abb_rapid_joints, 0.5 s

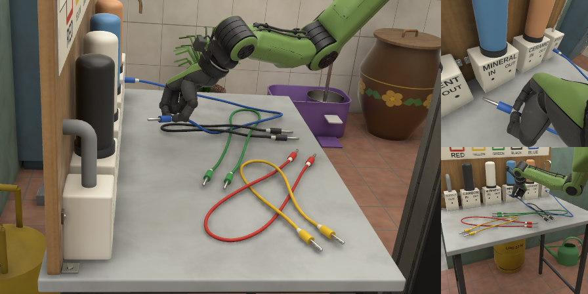R joints 13 29 93 -89 104, 528 -424 841, 41 13 -90, -12 -98 -19, 0, tips 17 37 106, 19 53 107, 7 45 63, -10 43 56. Torso joints 719. Base. Camera 1326 397 1317, -69 -59 -41, -68 73 9
MoveAbsJ [13.3,29.2,92.5,-89.3,103.7], vmax, fine, tool0;
g_MoveTo 0.0;
Set_thumb [17.5,37.0,105.6];
Set_index [18.9,53.5,107.5];
Set_middle [6.6,44.5,62.8];
Set_ring [-10.1,42.9,55.8];
Set_torso [719.4];
Set_base [0.0,0.0,0.0];

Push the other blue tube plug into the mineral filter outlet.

MoveAbsJ [16.4,30.7,88.8,-101.9,116.7], vmax, fine, tool0;
Set_thumb [19.5,52.6,96.6];
Set_index [21.7,38.7,97.5];
Set_middle [6.6,44.6,62.8];
Set_ring [-10.0,42.9,55.7];
Set_base [-0.1,0.0,0.0];
